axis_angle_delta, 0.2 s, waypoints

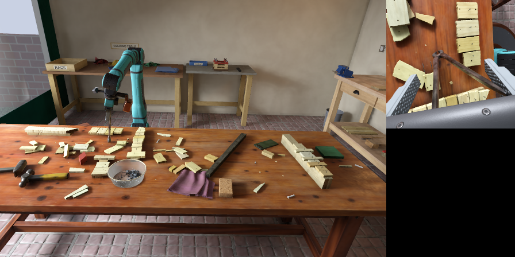R 534 -81 984, -31 -27 -91, -93 -11 35, 101. Base. Camera 1882 379 1543, -90 3 -44, 2 100 4

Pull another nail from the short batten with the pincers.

position: -1.3 -0.5 -0.8; rotation: -0.32 -0.95 0.00 3.0; gripper: 10.0
base: 0.0 0.0 0.0
